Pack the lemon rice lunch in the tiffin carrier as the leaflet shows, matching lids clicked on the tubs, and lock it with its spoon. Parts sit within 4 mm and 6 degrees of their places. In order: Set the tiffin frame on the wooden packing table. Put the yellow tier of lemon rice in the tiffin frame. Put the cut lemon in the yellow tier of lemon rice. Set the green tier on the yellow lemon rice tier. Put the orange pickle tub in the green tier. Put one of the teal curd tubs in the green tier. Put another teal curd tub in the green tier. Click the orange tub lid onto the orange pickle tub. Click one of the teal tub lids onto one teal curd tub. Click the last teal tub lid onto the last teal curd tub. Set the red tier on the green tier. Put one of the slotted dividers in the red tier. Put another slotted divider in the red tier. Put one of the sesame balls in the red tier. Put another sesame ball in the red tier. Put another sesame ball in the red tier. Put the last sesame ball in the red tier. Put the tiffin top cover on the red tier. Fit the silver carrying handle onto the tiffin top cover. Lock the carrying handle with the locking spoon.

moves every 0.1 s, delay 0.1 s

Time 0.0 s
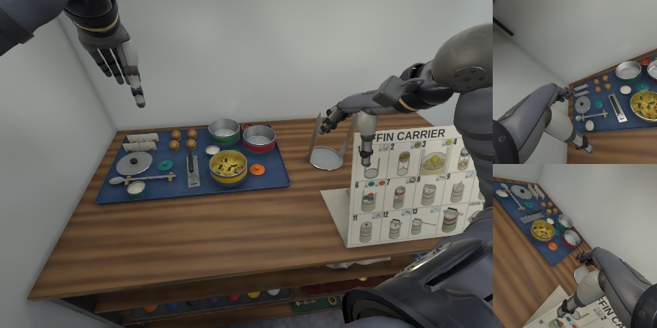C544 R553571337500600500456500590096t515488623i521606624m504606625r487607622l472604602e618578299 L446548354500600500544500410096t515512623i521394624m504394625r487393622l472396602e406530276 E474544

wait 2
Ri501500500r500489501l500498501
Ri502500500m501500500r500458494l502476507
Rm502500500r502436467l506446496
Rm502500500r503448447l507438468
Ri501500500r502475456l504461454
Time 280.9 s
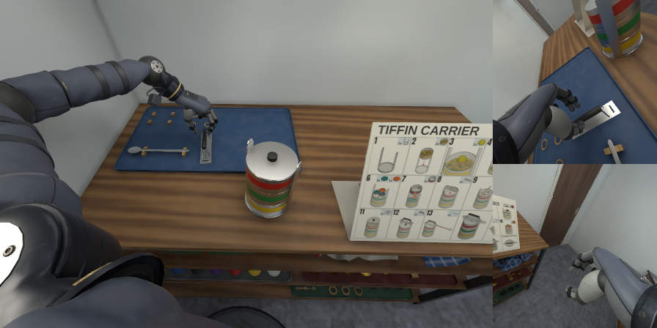C549 R640555197519594530585470543026t515526624i524567625m506567625r490540566l479539559e591589144 L465614388500600500400500490028t515474624i524432626m506432626r490460566l479461560e399551324 E530549

L501516500
L500516500
L500514500
L500509500
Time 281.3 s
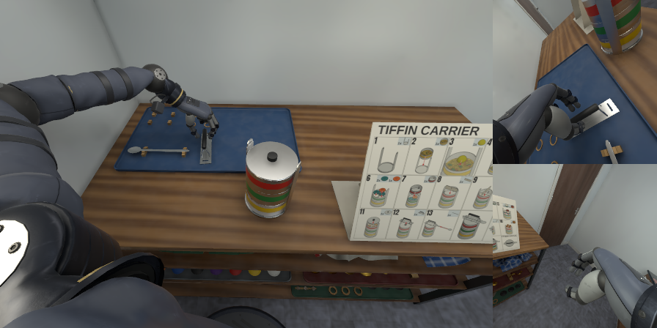C549 R640555197519594530585470543026t515526624i524567625m506567625r490540566l479539559e591589143 L465620388500600500400500490028t515474624i524432626m506432626r490460566l479461560e400553324 E530549

L500505500
hold
hold
hold
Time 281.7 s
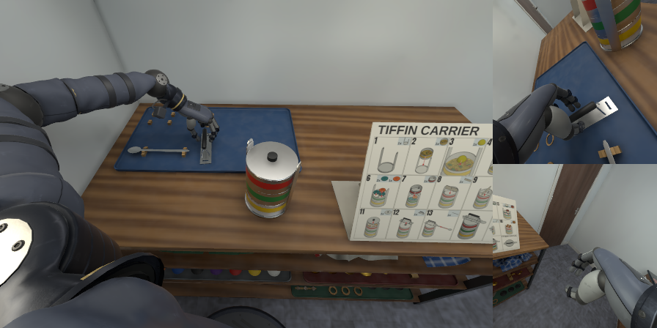C549 R640555197519594530585470543026t515526624i524567625m506567625r490540566l479539559e591589144 L466623388500600500400500490028t515474624i524432626m506432626r490460566l479461560e400553325 E530549

Lt500495500i500506500m500506500
hold
Lt500495500i500507500m500506500
Lt500496500i500507499m500506499
Lt500496500i500506500m500506500
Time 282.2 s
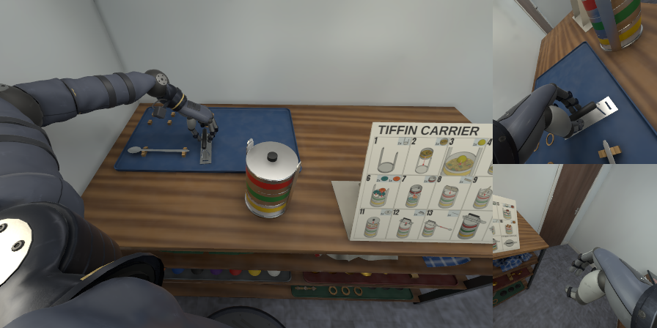C549 R640555197519594530585470543026t515526624i524567625m506567625r490540566l479539559e591589144 L465623388500600500400500490016t515469624i524438626m506438626r490460566l479461560e400553325 E530549

Lt500496500m500506500
Lt500498499i500501499m500501499
Lt500493498i499503498m500502498r500500498l500500499
Lt501488496i499504498m499503497r500500497l501500497
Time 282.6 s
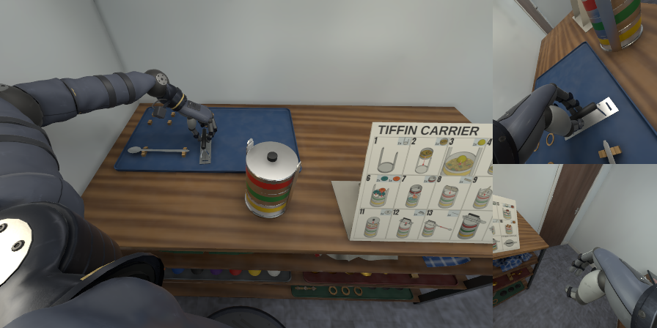C549 R640556197519594530585470543026t515526624i524567625m506567625r490540566l479539559e591589144 L465623388500600500400500490013t515469625i524441625m507441626r490460566l479461560e400553325 E530549

Lt501489497
L500499500i499505498m499505498r500500497
Li499506498m500505498r500500497l501500497
hold
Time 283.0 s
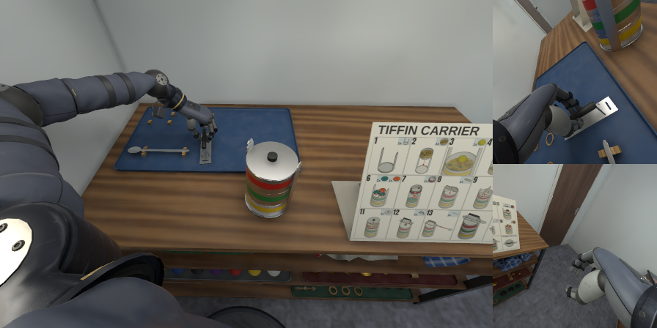C549 R640555197519594530585470543026t515526624i524567625m506567625r490540566l479539559e591589143 L465623388500600500400500490011t515467624i524441625m506441625r490460563l479461557e400553325 E530549

Lr500500497
L500497500r500500497l500500498
L500493500
L500489500
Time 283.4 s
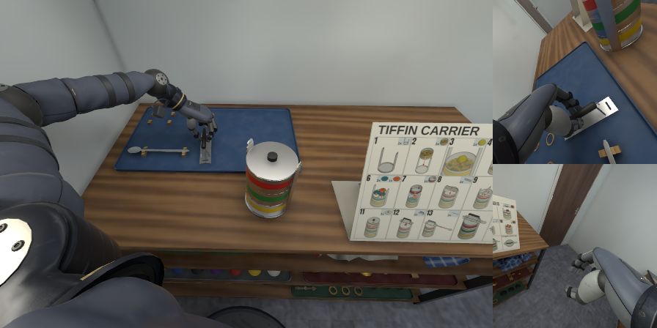C549 R640555197519594530585470543026t515526624i524567625m506567625r490540566l479539559e591589143 L465622388500600500400500490011t515468624i524441625m506441625r491460559l479461554e400553325 E530549

L500485500r499499498l500499498
L500487500
L500493499
hold
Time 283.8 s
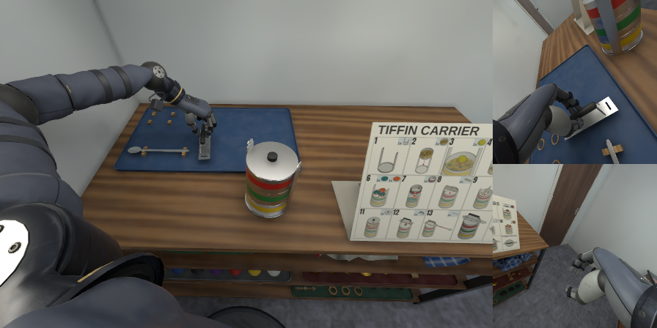C549 R640555197519594530585470543026t515526624i524567625m506567625r490540566l479539559e591589144 L465617388500600500400500490011t515468624i524441625m506441625r490460557l479460552e399552324 E530549

Lr500498499l500499499
hold
L501495500
L501489500
L501479500
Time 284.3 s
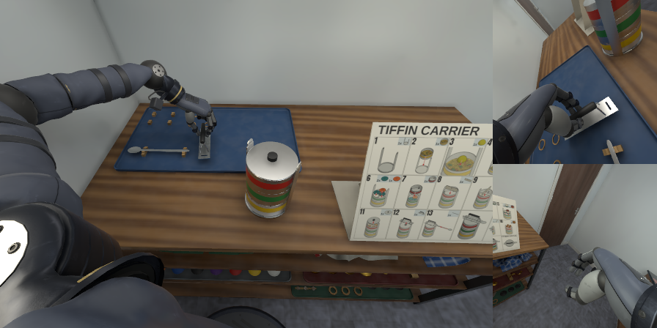C549 R640555197519594530585470543026t515526624i524567625m506567625r490540566l479539559e591589143 L466616388500600500400500490011t515468624i524441625m506441625r490458556l478459551e399552324 E530549

L500468499
L503458496499498500500
L508452492499496500500e497488496
L513452486500494501500
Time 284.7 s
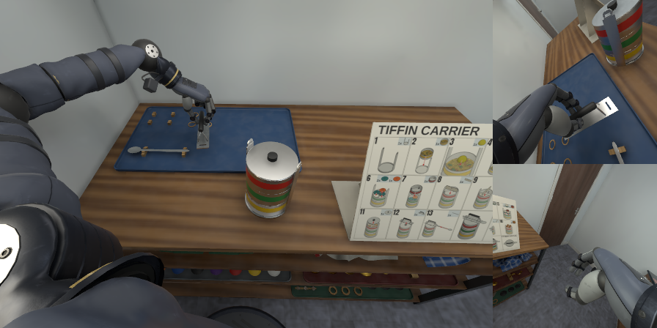C549 R640555197519594530585470543026t515526624i524567625m506567625r490540566l479539559e591589143 L467599386500600500401500487011t515468624i524441625m506441625r490458556l478459551e398549322 E530549

L518454481500492501500
L523459477500490500500
L526463474500488500500
L529468470499486500500
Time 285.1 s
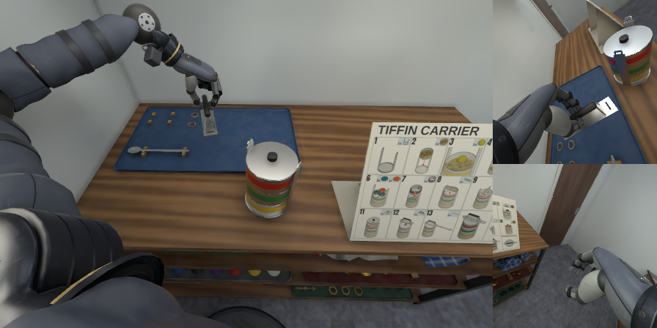C549 R640556197519594530585470543026t515526624i524567625m506567625r490540566l479539559e591589143 L475583378500600500403500476011t515468624i524441625m506441625r490458556l478459551e396546320 E530549

L532472468499485500500
L500499500500500500500
hold
hold
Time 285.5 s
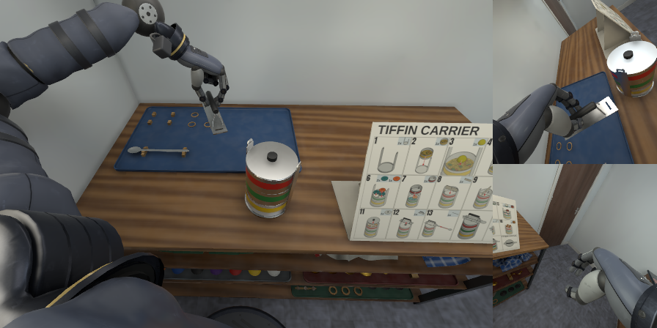C549 R640555197518594530585470543026t515526624i524567625m506567625r490540566l479539559e591589143 L479578374499600500405499468011t515468624i524441625m506441625r490458556l478459551e395545320 E530549

hold
hold
L500498499
L505494499
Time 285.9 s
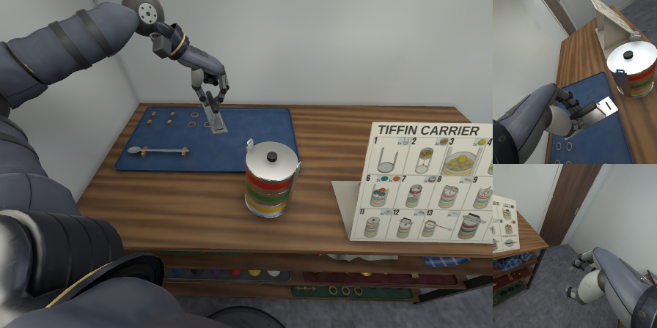C549 R640555197518594530585470543026t515526624i524567625m506567625r490540566l479539559e591589143 L479578374499600500405499468011t515468624i524441625m506441625r490458556l478459551e395545320 E530549

L513488497500499500500
L526482491500497500500
L499501501500499500500
hold
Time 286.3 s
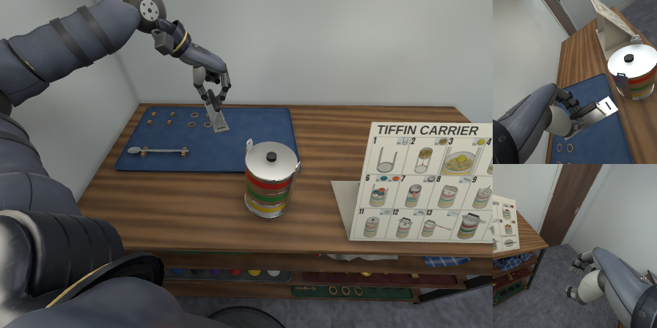C549 R640556197518594530585470543026t515526624i524567625m506567625r490540566l479539559e590589144 L480576373499600500405499468011t515468624i524441625m506441625r490458556l478459551e396544320 E530549

hold
hold
hold
E503497
E517480
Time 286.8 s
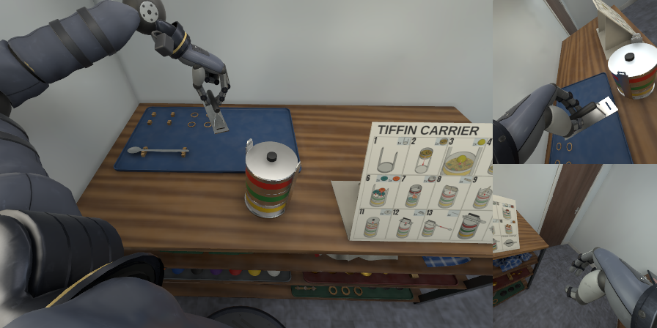C549 R640556197518594530585470543026t515526624i524567625m506567625r490540566l479539559e590589143 L480577374499600500406499467011t515468624i524441625m506441625r490458556l478459551e396545320 E530549

E543450
E571415
E593389
E602378
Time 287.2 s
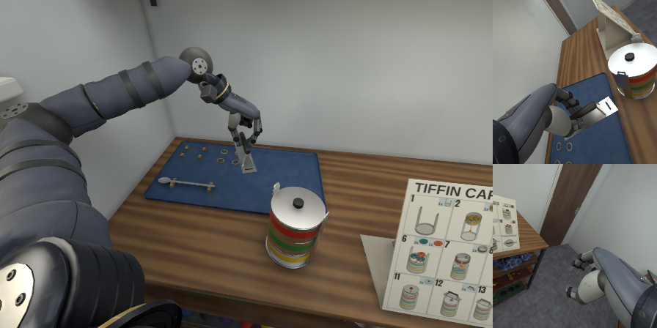C536 R631560169524594525592470526026t515526624i524567625m506567625r490540566l479539559e572594126 L508581373499600500401499486011t515468624i524441625m506441625r490458556l478459551e415549336 E541536

E597385
E576410
E546445
hold
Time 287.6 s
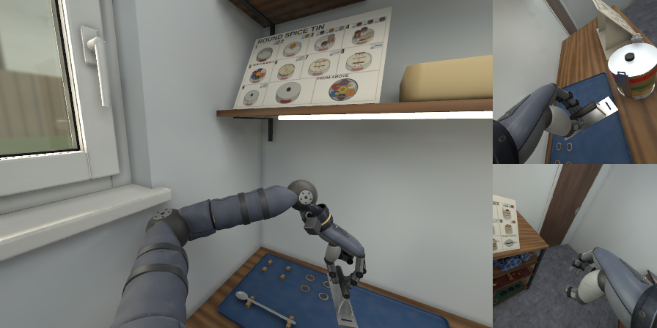C509 R599571123532594515595470489026t515526624i524567625m506567625r490540566l479539559e528604106 L562592359499600500403499524011t515468624i524441625m506441625r490458556l478459551e462560360 E563509

hold
hold
hold
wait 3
Le502506501
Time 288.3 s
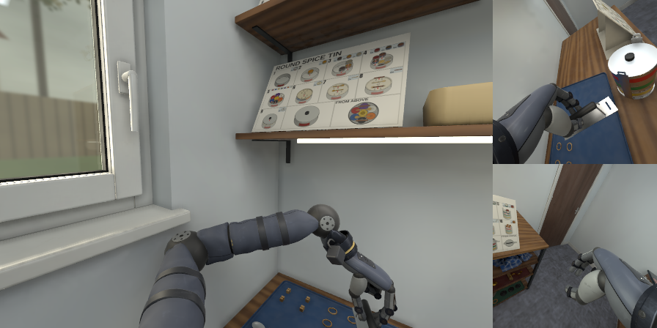C506 R594572119532594513594470485026t515526624i524567625m506567625r490540566l479539559e522606105 L568593356499600500404499529011t515468624i524441625m506441625r490458556l478459551e468561362 E566506

hold
Le501508501
Le503511502
hold
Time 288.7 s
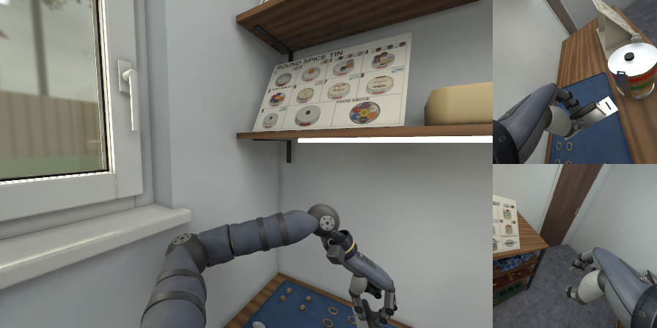C506 R594571119532594513594470485026t515526624i524567625m506567625r490540566l479539559e523605104 L568593356500600500404500529011t515468624i524441625m506441625r490458556l478459551e469563362 E566506

Lt500490497r500499499l500499500e502508501
Re502501499 Le503510501
Re500500500 Le504511501
Re500499501 Le504510501
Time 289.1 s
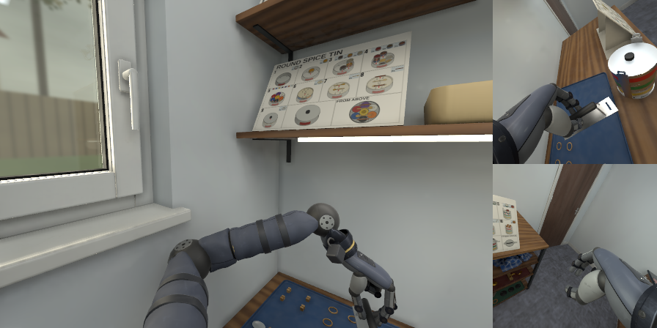C506 R594571119532594513594470485026t515526624i524567625m506567625r490540566l479539559e523605104 L568592356499600500404499529011t515468624i524442625m506441625r490457556l478458551e470567363 E566506

Le504510500
Re502501500 Le504510500
hold
hold
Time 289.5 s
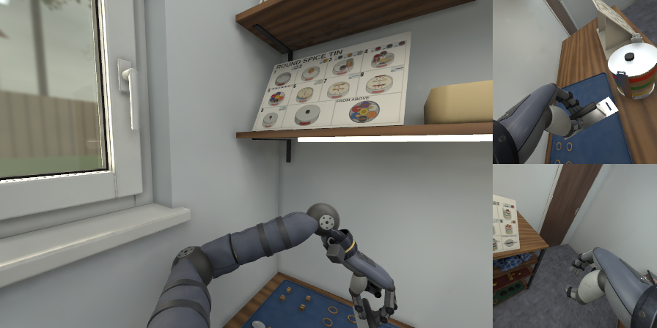C506 R594571119532594513594470485026t515526624i524567625m506567625r490540566l479539559e523605104 L568592356499600500404499529011t515468624i524442625m506441625r490457556l478458551e472571363 E566506

hold
hold
L500492498
L501485494500498500500
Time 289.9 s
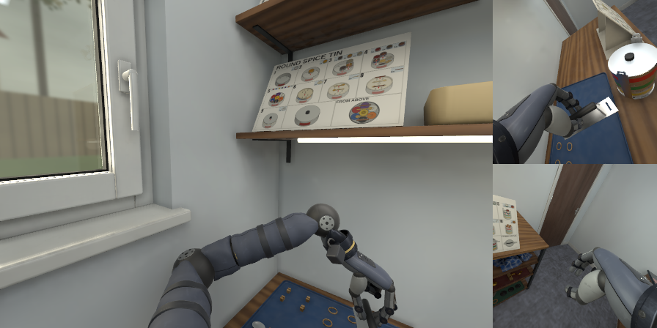C506 R594571119532594513594470485026t515526624i524567625m506567625r490540566l479539559e523606104 L568593356499600500404499529011t515468624i524442625m506441625r490457556l478458551e472572363 E566506

L502479483500494500500
L504477471500491500500
L506478459500487500500
L507483451500484501500
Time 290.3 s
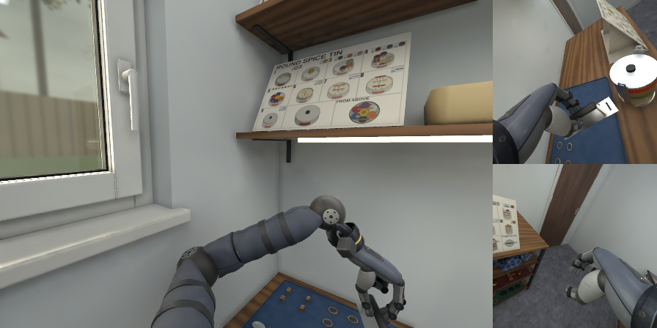C506 R594571119532594513594470485026t515526624i524567625m506567625r490540566l479539559e523606104 L569585349499600500402499521011t515468624i524442625m506441625r490457556l478458551e475571363 E566506

L507489448500483501500
L507494447500482500500
L507498447500482500500
L508502447499482501500
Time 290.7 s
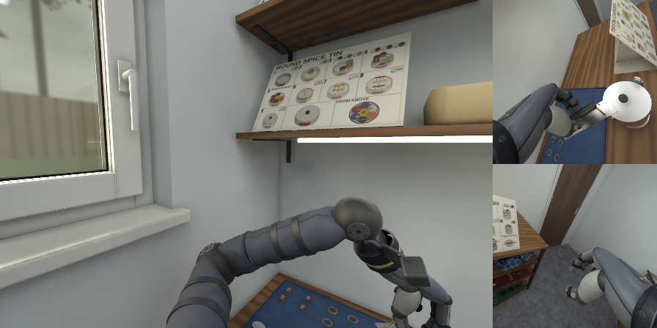C506 R594571119532594513594470485026t515526624i524567625m506567625r490540566l479539559e523606104 L572580328499600500400499497011t515468624i524442625m506441625r490457556l478458551e487568364 E566506

L507507452499484501500
L506511459500486500500
L504514473500490500500
L502514486499495500500
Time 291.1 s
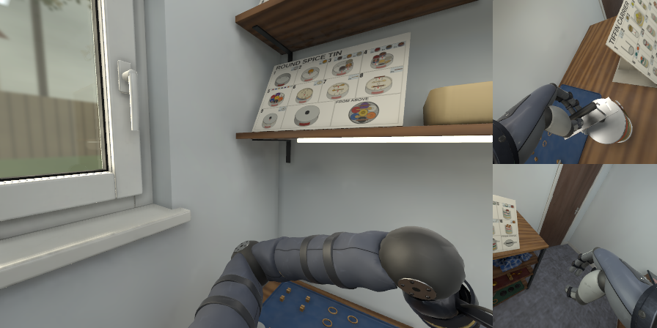C506 R594571119532594513594470485026t515526624i524567625m506567625r490540566l479539559e523606105 L575583307498600500404498473011t515468624i524442625m506441625r490457556l478458551e506566360 E566506

L500509495
hold
hold
hold
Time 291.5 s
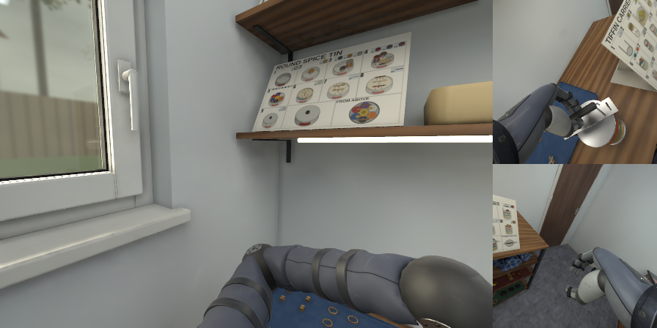C506 R594571119532594513594470485026t515526624i524567625m506567625r490540566l479539559e523606104 L575587303498600499405498469011t515468624i524442625m506441625r490457556l478458551e510567359 E566506

hold
hold
hold
hold
E499502
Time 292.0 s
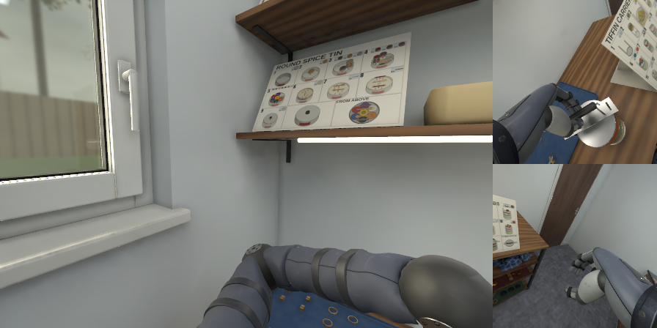C506 R594571119532594513594470485026t515526624i524567625m506567625r490540566l479539559e523606104 L575587303498600499405498469011t515468624i524442625m506441625r490457556l478458551e510567359 E566506

E485518
L500499500500499500500 E461547
E431582
Lt502490497 E408609
